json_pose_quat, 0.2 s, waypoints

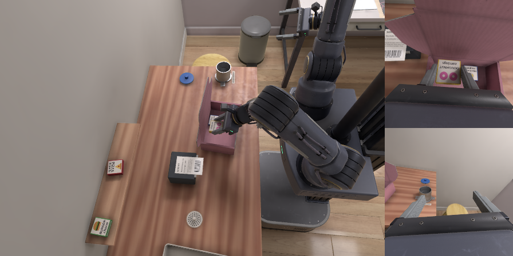R 190 -481 1075, 94 -18 -29, -9 -95 30, 110. L 449 -26 929, 65 -7 -75, -10 -99 0, 53. Base. Camera 410 517 1904, 13 -47 -87, -99 -11 -8
{"right": {"position": [0.190, -0.481, 1.075], "rotation": [0.149, 0.803, 0.049, 0.576], "gripper": 0.110}, "left": {"position": [0.449, -0.026, 0.929], "rotation": [0.020, 0.935, -0.047, 0.351], "gripper": 0.053}, "base": [0.000, 0.000, 0.000]}

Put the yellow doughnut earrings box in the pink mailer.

{"right": {"rotation": [0.149, 0.802, 0.050, 0.576]}, "left": {"position": [0.448, -0.042, 0.916], "rotation": [0.022, 0.935, -0.048, 0.352], "gripper": 0.051}}
